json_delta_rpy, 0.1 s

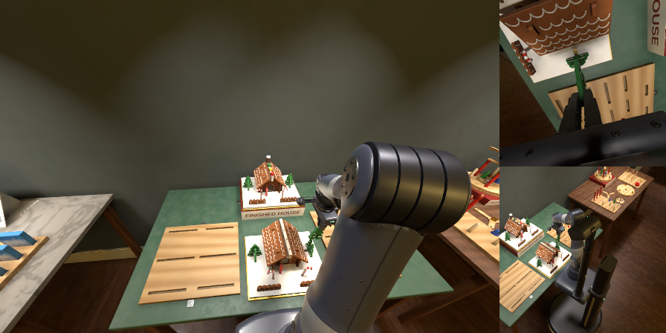R 394 -181 203, 0 -14 -99, 100 -2 1, 8. Base. Camera 27 144 782, 81 -9 -59, -11 -99 0

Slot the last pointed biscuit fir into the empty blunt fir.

{"arm": {"position": {"x": 0.3, "y": 1.1, "z": -0.7}, "grip": 0.06}}
